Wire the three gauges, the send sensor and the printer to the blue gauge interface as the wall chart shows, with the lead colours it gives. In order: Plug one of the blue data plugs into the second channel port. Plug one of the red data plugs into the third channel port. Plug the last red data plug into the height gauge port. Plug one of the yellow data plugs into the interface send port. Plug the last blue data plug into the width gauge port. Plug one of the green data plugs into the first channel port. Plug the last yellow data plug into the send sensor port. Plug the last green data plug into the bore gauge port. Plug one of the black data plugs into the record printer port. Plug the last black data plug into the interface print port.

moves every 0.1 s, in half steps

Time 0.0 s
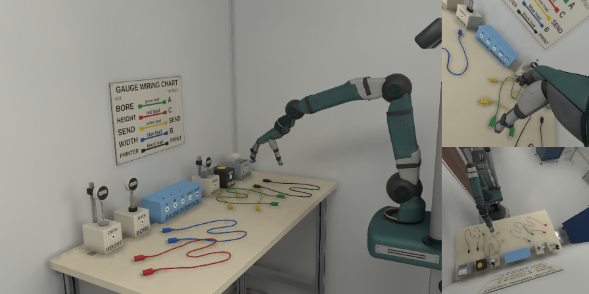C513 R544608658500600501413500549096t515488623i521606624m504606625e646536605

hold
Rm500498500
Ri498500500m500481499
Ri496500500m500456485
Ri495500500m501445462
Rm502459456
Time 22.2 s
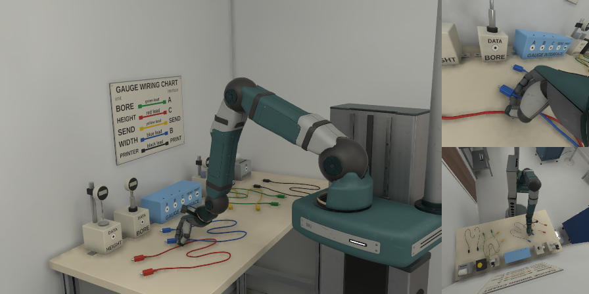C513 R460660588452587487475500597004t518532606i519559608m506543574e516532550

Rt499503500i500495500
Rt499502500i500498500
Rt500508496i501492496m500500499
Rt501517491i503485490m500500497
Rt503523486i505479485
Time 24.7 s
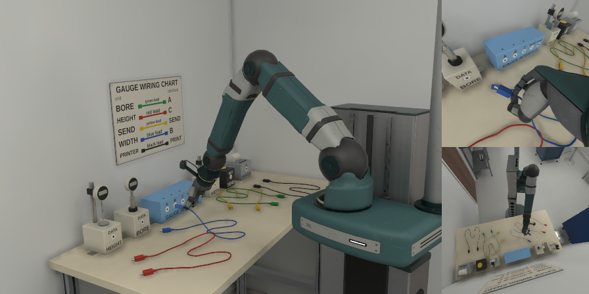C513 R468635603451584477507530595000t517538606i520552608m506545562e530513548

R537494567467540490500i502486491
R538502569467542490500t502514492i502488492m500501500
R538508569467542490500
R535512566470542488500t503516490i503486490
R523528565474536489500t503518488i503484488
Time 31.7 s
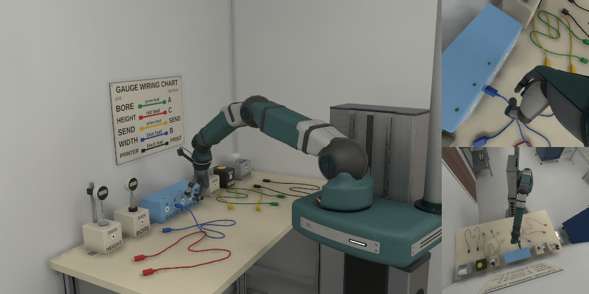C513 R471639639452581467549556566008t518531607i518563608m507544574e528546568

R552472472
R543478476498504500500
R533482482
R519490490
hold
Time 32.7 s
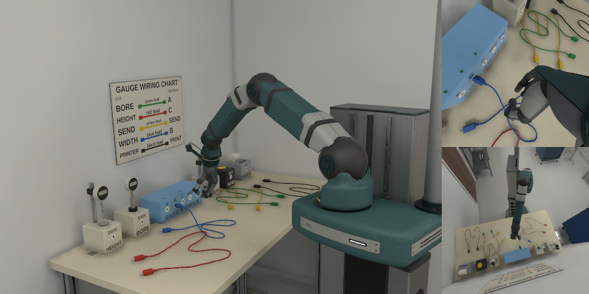C513 R477634631452581468547555569011t518529606i518565608m507544574e532530563

R471494443513478505500
R462494429517472506500
R457496417520468509500
R451496405522464510500
R450498403522462510500
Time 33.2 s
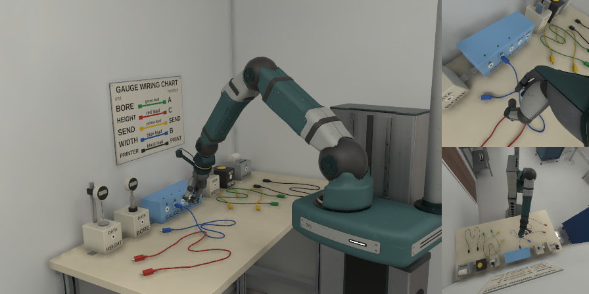C513 R467633610455584469521544587011t518528606i518565608m507544574e530518552

R448498403524460510500
R446500402524460510500
R446500400524462510500
R447504398524462512500
R448512403524462512500
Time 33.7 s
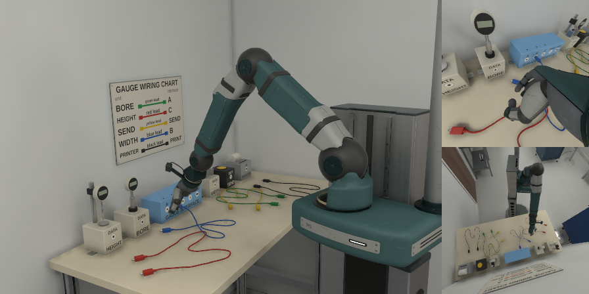C513 R454634585457586473484523596011t518528606i518565608m507544574e525512540

R449528405524464512500
R453544414520468511500
R459554424518472511500
R468554437515478508500
R475548451511482507500
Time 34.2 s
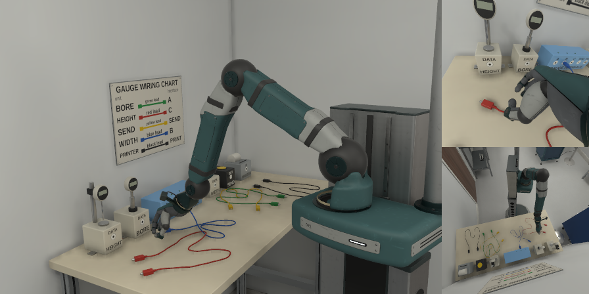C513 R444645567457587476459504591011t518528607i518565608m507544574e514519535

R482536465509488506500
R488526474505492505500
R494514484501496502500
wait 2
R500498500500500500500
hold
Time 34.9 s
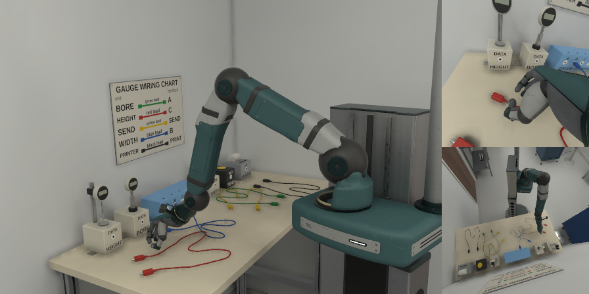C513 R442650562456587477454500589011t518528607i518565608m507544574e509524534

R500500500
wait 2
R493506496500498500500
R485514492
R482522491500496500500
R482526491
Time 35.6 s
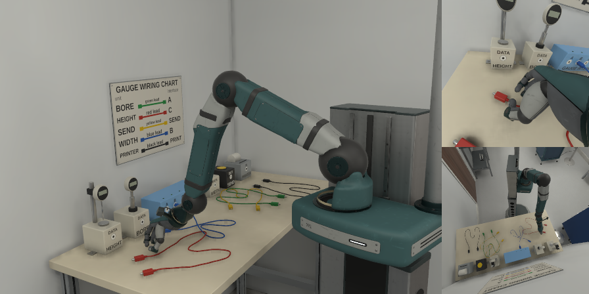C513 R440653561456587476453500588011t518528607i518565608m507544574e508527534

R485530492
R491530496500498500500
R496528499
R500520500
hold
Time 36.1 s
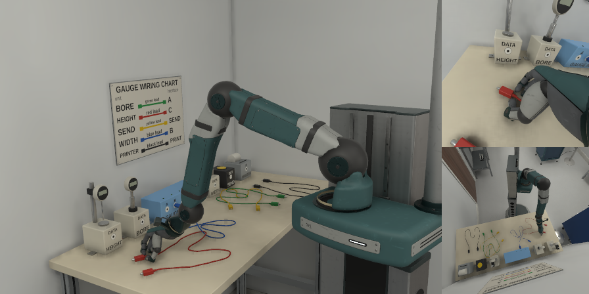C513 R437660560456587476452500587011t518528606i518565608m507544574e504533535

R500504500t499500500
R500504500t499505500i500495500
hold
hold
Ri501496500
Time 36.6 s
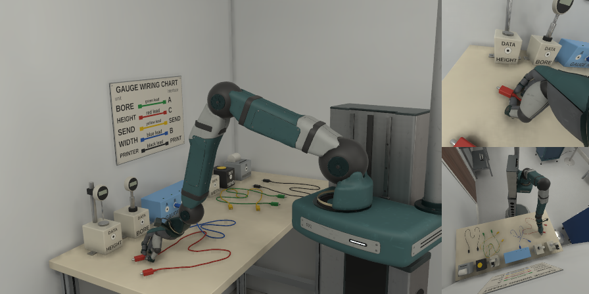C513 R437660560456587476452500587004t518533606i518560607m507544574e504533535

Rt499502500i500496500
Ri500496500
Rt500501499i500497499
Rt501510494i502490494m500500498
Rt502518490i504484489m500500497
Rt502521487i504481487m500500497
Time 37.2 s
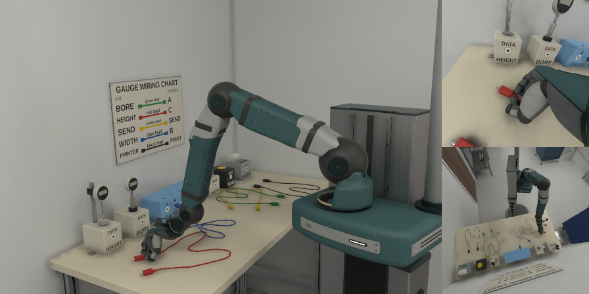C513 R437660560456587476452500587003t518533606i518558607m507544572e504533535

R500502498t502522487i505480487m500500497
R500494498t502522486m500500497
R500482498i505479486m500500497
R500464500t502520487i505481487m500500497
R502454500t501516490i504484489m500500497
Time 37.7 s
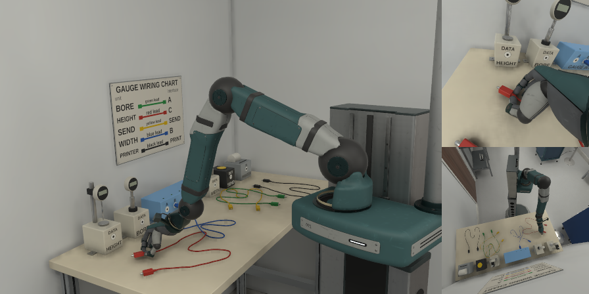C513 R437655560456587476452500587002t519534607i518558609m507544567e506530534

R500452500t500512493i503487491m500500497
R500458500t499510495i502489493m500500497
R498474500m500500497
R500490500m500501498
hold
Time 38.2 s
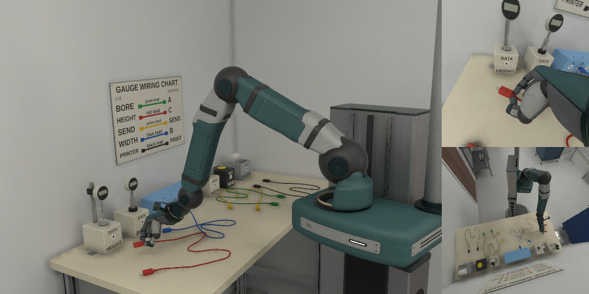C513 R437648560456587476452500588003t517534607i518558609m507545563e509523532

hold
R500514500
R500530500
R500542500
R500548500
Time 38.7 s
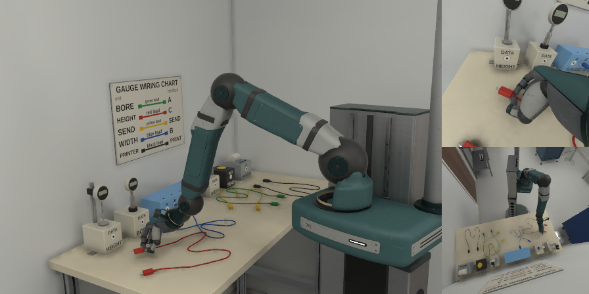C513 R437654560457587476452500587003t517534607i518558609m507545563e507528533

R500542500
R500530500t501507496i502492495
R500516500t500503499i500497499
Rt500499500i500501500
Rt500497501i500504500
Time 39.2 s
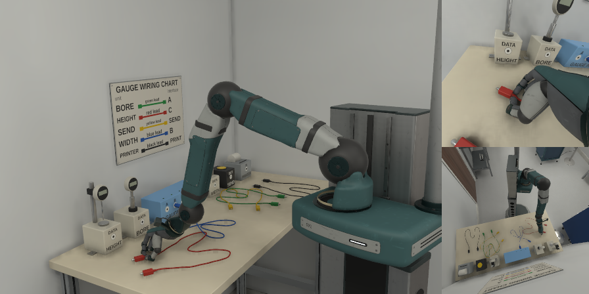C513 R437659560456587476452500587003t517533607i518558608m507545563e504533535

Rt500494501i499506500
Rt499491499i498512499m500499505
Rt499489500i498511499m500499506
Rt499491500i499509499m500500506
R500498500i499505500m499500506
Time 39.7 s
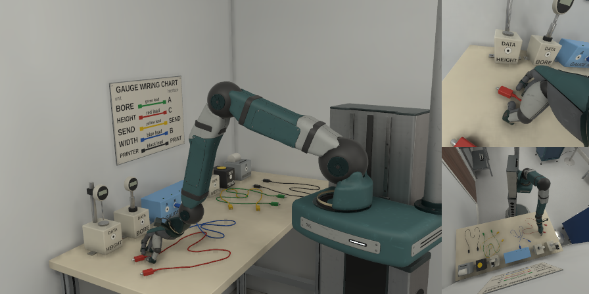C513 R437660560457587476452500587021t517522606i517572607m507544569e504533535

R500488500t499501500i500499500m499500505
R502474500t500511498i501490498m500499502
R511462505500502500500t501519494i503482493m500500497
R518458509500504500500t501501501i500499501m500500501
R520468509500504500500t501500501i500499501m500500501
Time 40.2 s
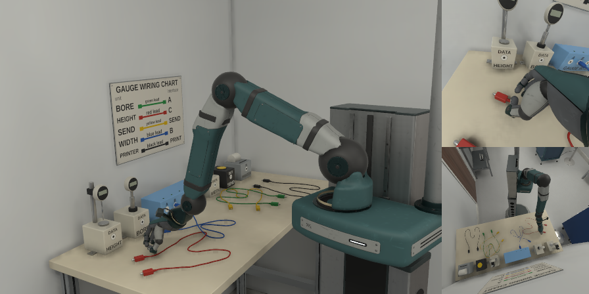C513 R440652561456587476453500588006t517532605i518562605m506543572e508527534

R518480509t500492503i499508504m500500502
R513490507500502500500m500500502
Ri499504501
R500500500
hold
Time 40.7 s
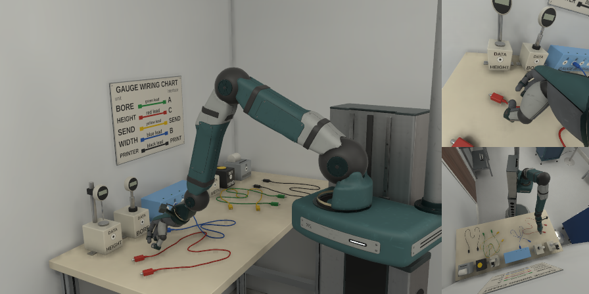C513 R442650562456587477454500589014t517526606i517568608m506543574e510524534

hold
hold
R493506496500498500500t500502500i500499500
R485514492t500506498i501494498m500500498
R482522489500496500500t500502499i500498499m500500499
R480526489t500507498i501494498m500500498
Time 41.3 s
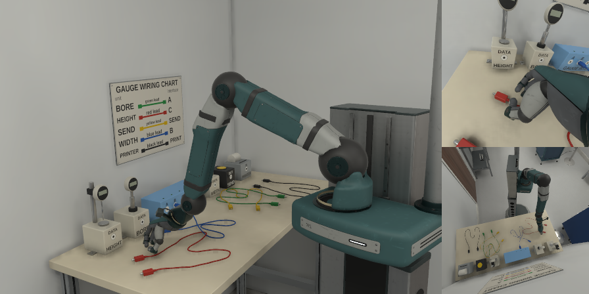C513 R439653561456587476452500588009t517530605i518565606m506543573e508527534

R483528492500498500500t500499500i500499500m500500501
R491530496500498500500t501504499i501495499m500500498
R497528497t500497502i499502502m500500502
R499522498
hold
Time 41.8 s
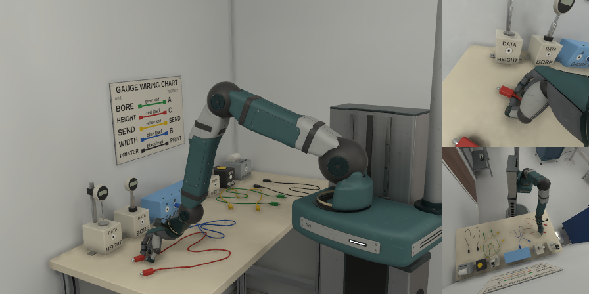C513 R437660559456587476451500587008t518530606i518563607m506543574e504533535

R502504500
Rt500504500i501496500
hold
Ri500496500
Rt499503500i500496500
Ri500496501
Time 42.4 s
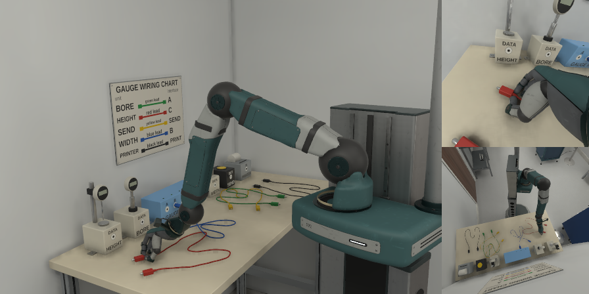C513 R437660560456587476451500587003t518534606i518560607m506543574e504533535

Rt499500499i500498499
Rt501509494i502490494m500500497
Rt502517489i504484489
R500502498t502520488i504482488m500500497
R500492498t502521487i504480487m500500497
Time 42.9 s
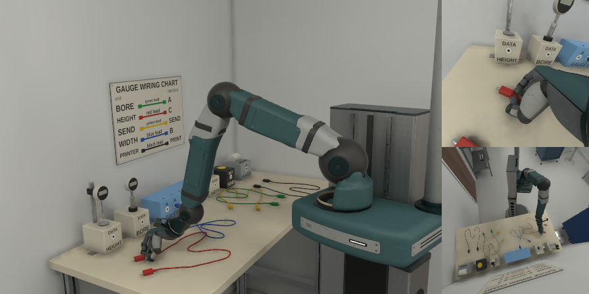C513 R437660560456587476451500587002t518534606i518559607m506543571e504533535

R500480500t502522487m500500497
R500464500t502520488i504481488m500500497
R502454500t502516490i503484490m500500497
R500452500t502512493i502488492m500500497
R500458500t501510495i502490494m500500497
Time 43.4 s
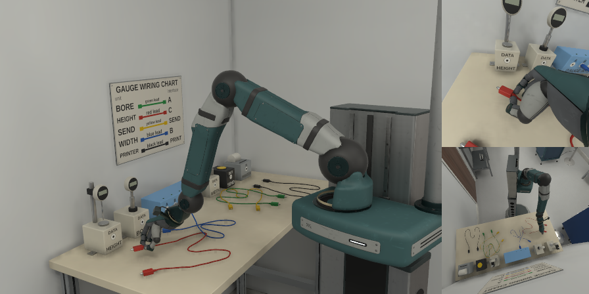C513 R437650560456587476451500587002t518534606i518559608m506543566e508526533

R498474500m500500497
Rm500500497
hold
Rm500501499
R500502498
R500514500
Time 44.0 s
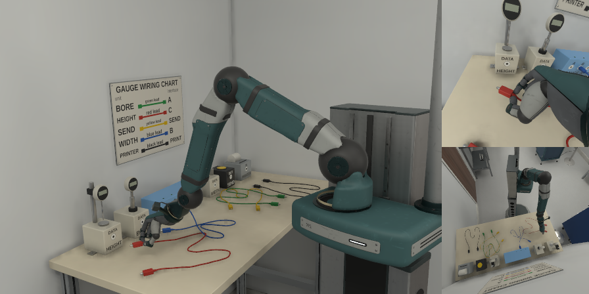C513 R437648560456587476451500587002t518534607i518559608m506544563e509523532

R500528500
R500542500
R500550500
R502544500
R502530500t501507496i502492495
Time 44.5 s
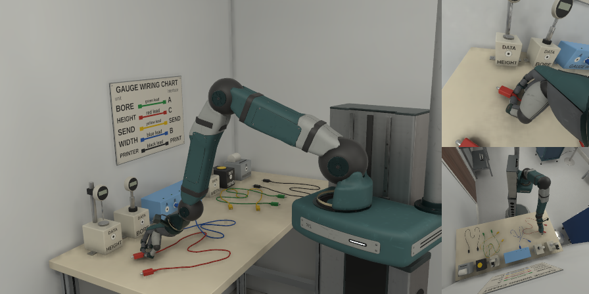C513 R437658559457587475451500587002t518534607i518559608m506544563e505532534

R502516500t500503499i500497499
Rt500499500i500501500
R500502500t500497500i499504500
Rt500495500i500506500
Rt499493500i499508500m500499505
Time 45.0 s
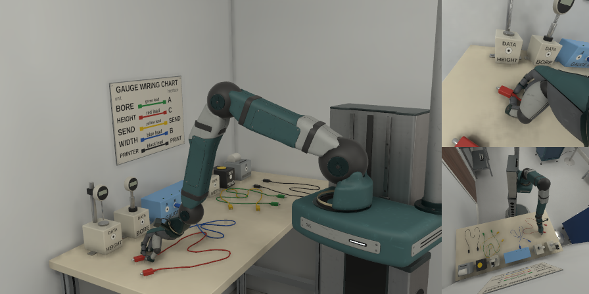C513 R437660560456587476451500587006t518532606i518561607m506544563e504533535

Rm500500506
Rt499496501i499505501m500500506
Rt499497501m500500506
Rt500501500i500499500m500500505
Rt500505498i501495498m500500502
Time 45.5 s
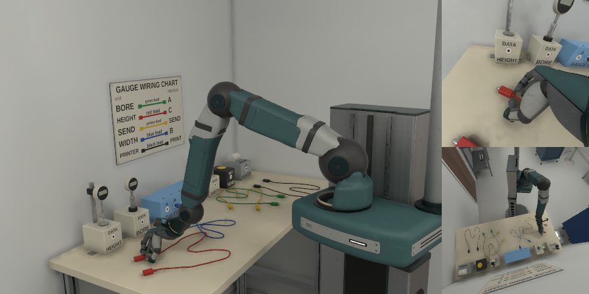C513 R437660560456587476451500587014t518526606i518567608m506544572e504533535

Rt500510497i501491496m500500497
Rt500511496i501490496
Rt499498501i499503502m500500502
Rt500494503m500499504
hold
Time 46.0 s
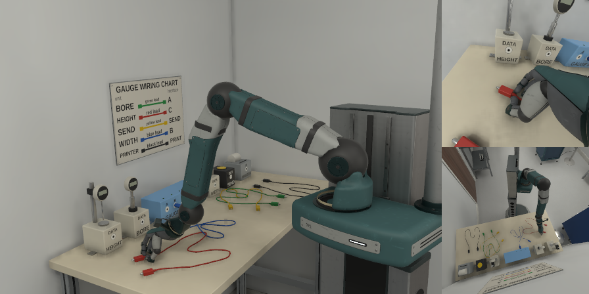C513 R437660560456587476451500587006t517532605i518562607m506543573e504533535

Rt500496502m500500502
R502502500i500502501
R502504500t500504501i501496501
hold
Rt499504500i500495500
Rt499503500i500495500
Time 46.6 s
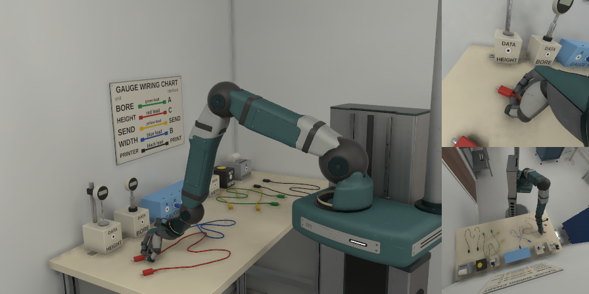C513 R437660560456587476451500587004t519533607i518561608m506543575e504533535

Ri500495500
Rt499498500i500495500
Rt499496500i500495500
Rt499498500i500499500
Rt500508497i501494496m500500498
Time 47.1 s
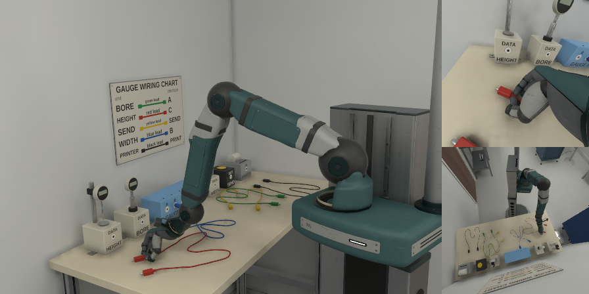C513 R437660560456587476452500587001t518532606i519554608m507543575e504533535

Rt501517492i503487491m500500497
Rt502522487i504483487m500500497
Rt502518489i504484489m500500497
R500496500t503519488i504483488m500500497
R500486500m500500497
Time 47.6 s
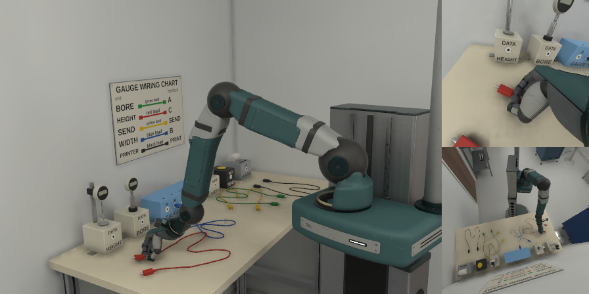C513 R438660560457587476451500587000t518538605i519552606m507543570e504533535

R500472500t503518489i504484489m500500497
R500458498t502515492i503487492m500500497
R500452500t501511495i502490495m500500497
R500452500t501509496i502491496m500500497
R500466500m500500497
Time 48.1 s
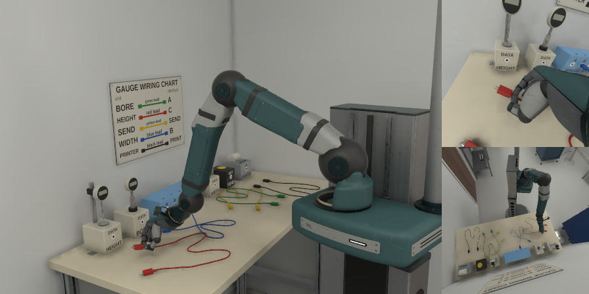C513 R438650560456587476452500587000t517537606i519552607m507543565e508525533

R500484498t502510495m500501498
R498496500
R498500500
hold
R502500500
